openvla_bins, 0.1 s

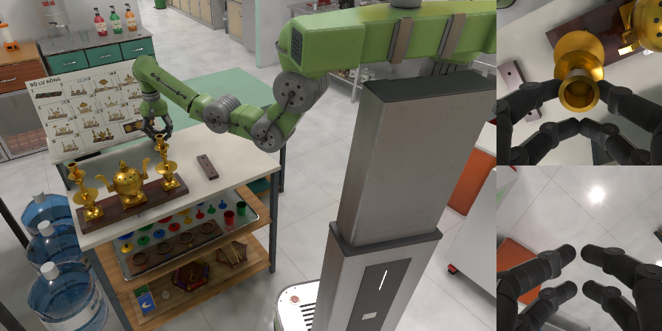R 731 -194 1363, 8 62 78, -97 -12 20, 3, tips 19 -10 146, 18 10 146, -18 10 147, -18 -10 147. L -327 -112 1224, 3 79 61, -99 9 -7, 23, tips 18 19 146, 18 -20 146, -18 -6 142, -18 7 142. Base. Camera 901, -3 -79 -61

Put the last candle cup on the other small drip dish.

128 128 128 128 128 128 7 128 128 128 128 128 128 128 128 128 128 128 128 131 128 128 130 162 154 16 128 129 129 128 127 129 128 127 128 128 130 129 128 128 128
